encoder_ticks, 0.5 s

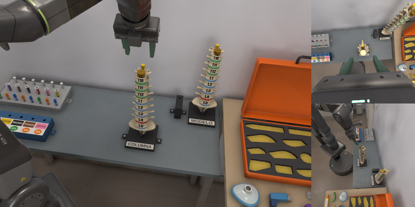R joints -11 9 75 9 80 -31, 503 54 452, 24 20 -95, 66 -75 0, 60. Torso joints 413. Base. Camera 110 -445 903, 47 50 -72, 75 -66 3
1925,2153,2896,2151,2962,1701,60,413,0,0,2048

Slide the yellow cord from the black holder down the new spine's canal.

done
